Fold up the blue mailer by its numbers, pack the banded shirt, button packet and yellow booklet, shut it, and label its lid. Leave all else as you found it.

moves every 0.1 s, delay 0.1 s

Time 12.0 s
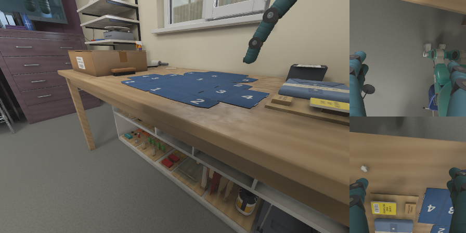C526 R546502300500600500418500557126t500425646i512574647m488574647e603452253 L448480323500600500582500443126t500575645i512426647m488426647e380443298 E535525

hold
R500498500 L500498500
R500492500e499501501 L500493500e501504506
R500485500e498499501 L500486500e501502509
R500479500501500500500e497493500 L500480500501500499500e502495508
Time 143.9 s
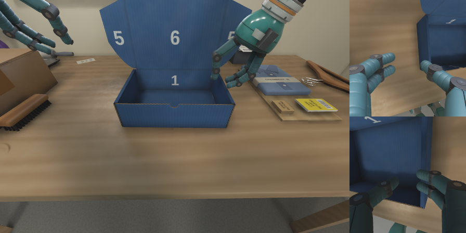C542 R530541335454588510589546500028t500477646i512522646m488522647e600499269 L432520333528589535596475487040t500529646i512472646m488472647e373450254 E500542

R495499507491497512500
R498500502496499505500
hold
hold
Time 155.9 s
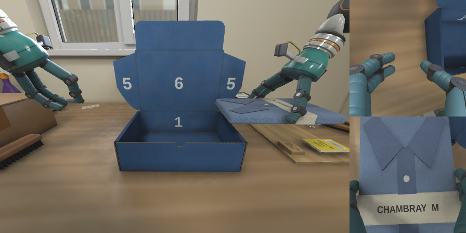C522 R554529335450587502503500600126t500415639i512580642m488584640e617488269 L432523332528589535596475487040t500529646i512472646m488472647e368469255 E500522

R438501504t500505503i500492503m500498501
R439501504t500506503i500491504m500497501
R440501505
R440501505t500506503i500491504
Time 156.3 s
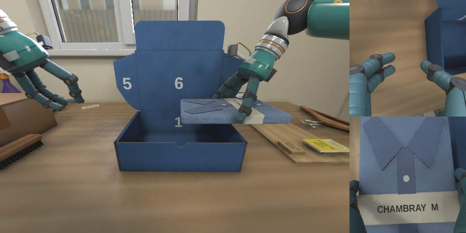C522 R527530337450587501502500600126t500416639i512579643m488582641e603491280 L432523332528589535596475487040t500529646i512472646m488472647e368469255 E500522

R442503505
R450508504
R462516504m500498501
R476527503
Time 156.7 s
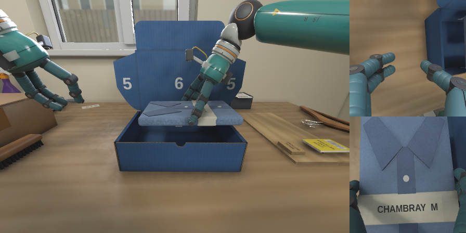C522 R505534339450587501502500600126t500416639i512579643m488582641e588494288 L432523332528589535596475487040t500529646i512472646m488472647e368469255 E500522

R489536503
R497541503
R500540502i500491504
R500534501500499500500
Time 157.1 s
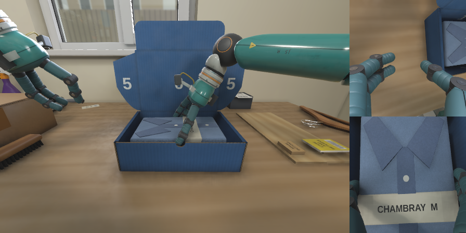C522 R502551340450587501502500600126t500416640i512578644m488581641e583501286 L432523332528589535596475487040t500529646i512472646m488472647e368469255 E500522

R500527501
R500519500t500507503i500490503
R501512500t500505503i500493503
R500505500t500501501i500498501m500499500
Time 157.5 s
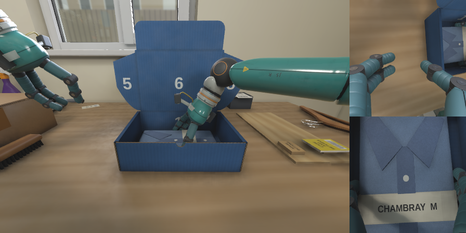C522 R502559340450586501501500600126t500416640i512578644m488581641e581505285 L432523332528589535596475487040t500529646i512472646m488472647e368469255 E500522

Rt500499499i500501499m500501499
Rt500498498i500502499m500503498
Rt500497497i500503498m500504497
Rt500496497i500504498m500505497
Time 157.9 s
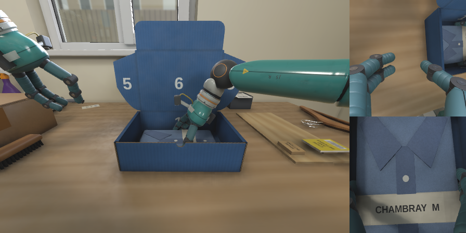C522 R502560340450586501501500600126t500413637i512582642m488584639e581505285 L432523332528589535596475487040t500529646i512472646m488472647e368469255 E500522

Rt500494496i500511492m500508496
Rt500494496i500511491m500508496
R500497500t500497499i500507495m500504498
R500482500i500502499
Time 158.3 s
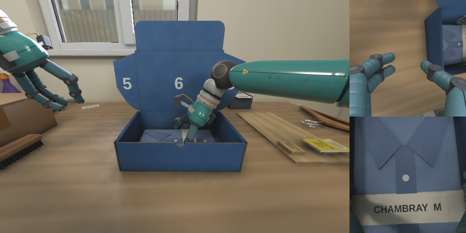C522 R502560340450587500502500600126t500408634i512591635m488591635e581505285 L432523332528589535596475487040t500529646i512472646m488472647e368469255 E500522

R500469500
R500476500t500499499e503493502
R500492500
R499500500500500500500
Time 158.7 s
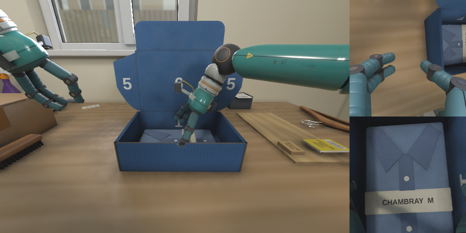C522 R502551340450587501502500600126t500408634i512591635m488591635e583502286 L432523332528589535596475487040t500529646i512472646m488472647e368469255 E500522

hold
R500499500t500505504i500495504m500495504
R501493500t500513509i500487509m500487509
R503484500t500513509i500487509m500487509
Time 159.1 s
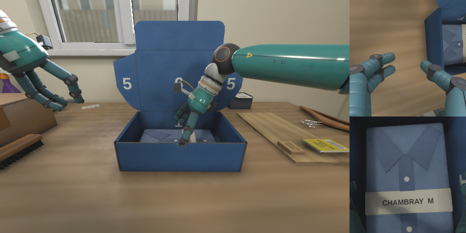C522 R502550340450587501502500600126t500412638i512587639m488587639e583502286 L432523332528589535596475487040t500529646i512472646m488472647e368469255 E500522

R508474499t500513508i500486508m500487508
R516467498t500511504i500486504m500486504
R528467497t500510502i500486502m500486502
R539474495500500499500i500488500m500488500
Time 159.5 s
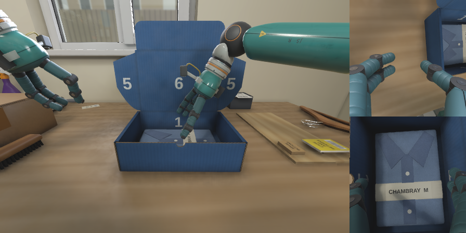C522 R509537340450587501502500600123t500428646i512568647m488568647e590496286 L432523332528589535596475487040t500529646i512472646m488472647e368469255 E500522

R547484496499500496500i500488500m500488500
R551492497499500494500t500503500i500488500m500488500
R552497498500499493500t500510500i500488500m500488500
R553499499500499493500t500511500i500488500m500488500
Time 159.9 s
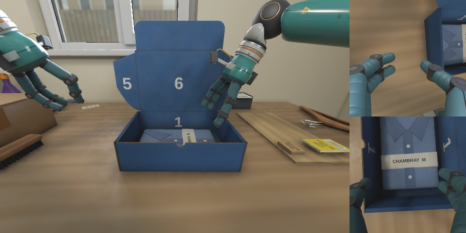C522 R531533338457590501502499600102t500434646i512553647m488554647e603490281 L432523332528589535596475487040t500529646i512472646m488472647e368469255 E500522

R552499499499500493500t500511500i500495500m500495500
R553500499499500492500t500509500i500496500m500495500
R551502499500499491500t500509500
R550504498500499491500t500507500i500499500m500499500
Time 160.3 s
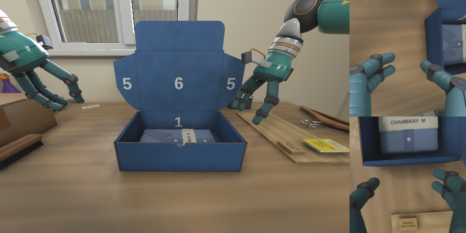C522 R554533338468595501501500600082t500447646i512547647m488546647e612485275 L432523332528589535596475487040t500529646i512472646m488472647e368469255 E500522

R549508497500499489500t500502500i500495500m500495500
R547512497500500487500t500501500i500499500m500499500
R544516497500500485500i500499500m500499500
R542518496500499484500t500507500i500496500m500497500
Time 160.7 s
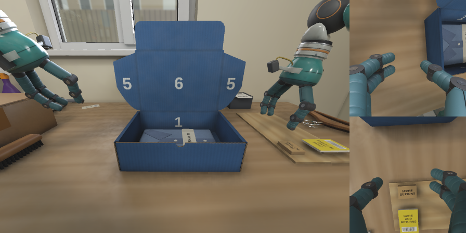C522 R575538336486599500500500600077t500450646i512545647m488544647e618482270 L432523332528589535596475487040t500529646i512472646m488472647e368469255 E500522

R532515497500499487500t500503500i500501500m500501500
R521510498500500492500
R510505499500500496500
hold
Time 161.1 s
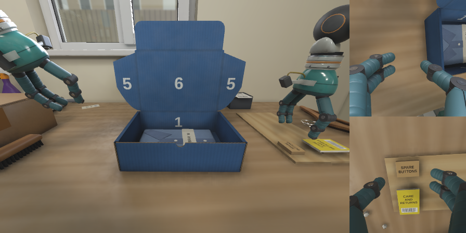C522 R586543335499600500499500600074t500454646i512545647m488545647e619482268 L432523332528589535596475487040t500529646i512472646m488472647e368469255 E500522

hold
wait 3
R499499500
hold
hold
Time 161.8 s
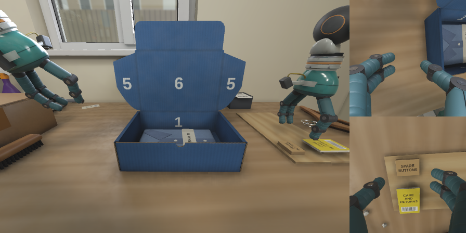C522 R586542335500600500499500600074t500453646i512545647m488545647e619482268 L432523332528589535596475487040t500529646i512472646m488472647e368469255 E500522

hold
R499513500
R498526501
R498533501
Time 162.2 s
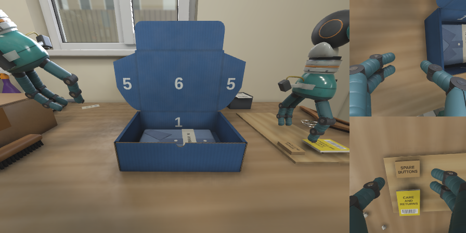C522 R585548335500600500499500600074t500453646i512545647m488545647e618484269 L432523332528589535596475487040t500529646i512472646m488472647e368469255 E500522

R499532502
R499526500
R500516500
R500507500
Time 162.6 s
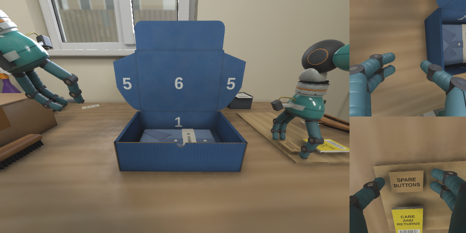C522 R585559336500600500499500600074t500453646i512545646m488544646e617489269 L432523332528589535596475487040t500529646i512472646m488472647e368469255 E500522

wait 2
Rm500502500
hold
R500501499i500502500
R500499500t500503500i500496501m500496501
R500498500t500504499i500495500m500495500
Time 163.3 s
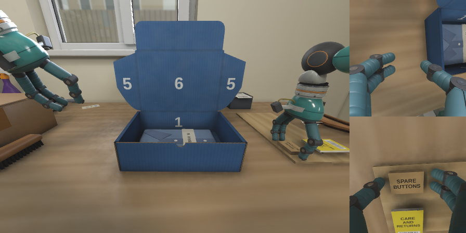C522 R585558336500600500499500600074t500454646i512545647m488544646e617489269 L432523332528589535596475487040t500529646i512472646m488472647e368469255 E500522

Rt500504500m500495500
Rt500505500i500495500m500495500
Rt500505500i500495500m500495500
Rt500505500i500495500m500495500
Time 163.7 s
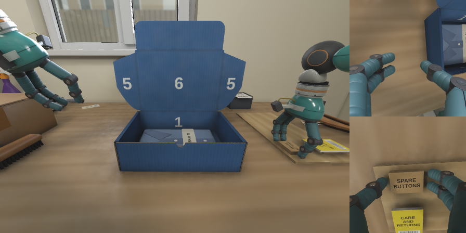C522 R585558336500600500499500600061t500460645i512538647m488538647e617489269 L432523332528589535596475487040t500529646i512472646m488472647e368469255 E500522

Rt500505500i500495500m500495500
Rt500505500i500495500m500495500
Rt500505500i500495500m500495500
Rt500499500i500495500m500499500
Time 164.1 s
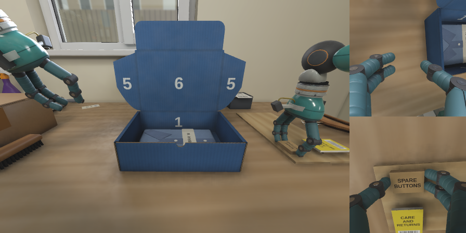C522 R585558336500600500499500600052t500464646i512533647m488533647e617489269 L432523332528589535596475487040t500529646i512472646m488472647e368469255 E500522

Rt500503500i500498500m500498500
Rt500508498i500496499m500495499
Rt500512498i500494499m500493499
hold
Rt500511498i500492498m500491498
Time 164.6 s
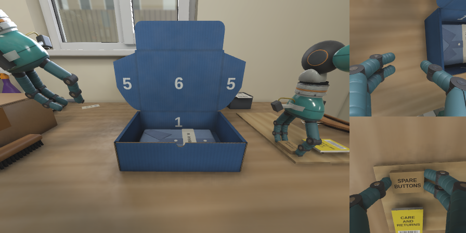C522 R585558336500600500499500600050t500466645i512533647m488533647e617489269 L432523332528589535596475487040t500529646i512472646m488472647e368469255 E500522

Rt500510498
hold
R500499500
R500492500
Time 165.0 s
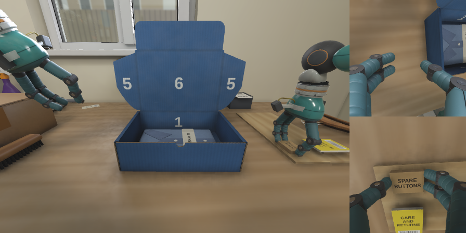C522 R585558335500600500499500600050t500466645i512533646m488533646e617489269 L432523332528589535596475487040t500529646i512472646m488472647e368469255 E500522

R499481500
R493468500
R484460500
R467459501500501500500
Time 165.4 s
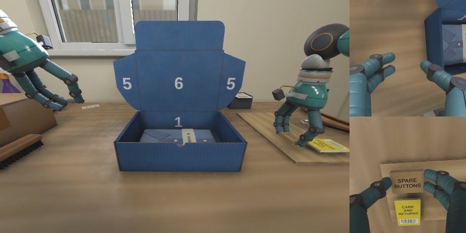C522 R581545336500600501499499600050t500466645i512533646m488533646e617484270 L432523332528589535596475487040t500529646i512472646m488472647e368469255 E500522

R450464501499502500500
R440473503499502499500
R436482504
R434492505500501500500
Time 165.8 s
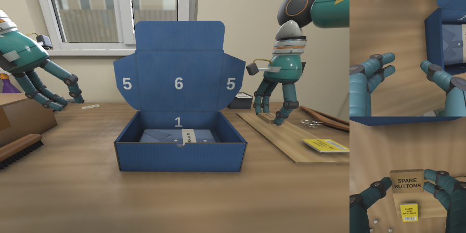C522 R557533337500600500501500600050t500466645i512533646m488533646e606481281 L432523332528589535596475487040t500529646i512472646m488472647e368469255 E500522

R433498506
R434503506e450508524
R437507506
R455521504
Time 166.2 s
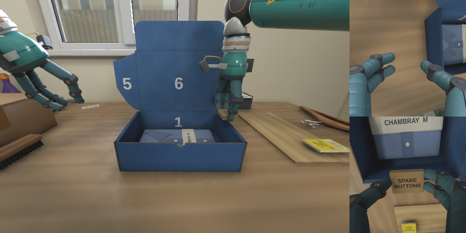C522 R529534339500600500502500600050t500466645i512533646m488532646e585484292 L432523332528589535596475487040t500529646i512472646m488472647e368469255 E500522

R474533503
R490539502
R497537501
R500527500
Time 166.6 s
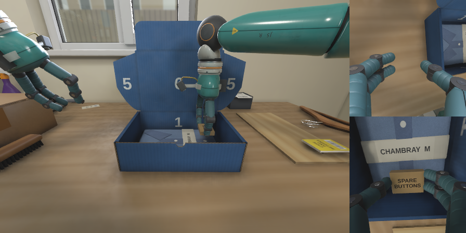C522 R521549340500600500502500600050t500466645i512533646m488532646e578491292 L432523332528589535596475487040t500529646i512472646m488472647e368469255 E500522

R500515499t500508499i500494499m500494499
R501506500t500503500i500498500m500498500
Rt500499500i500501500m500501500
Rt500498500i500502500m500502500
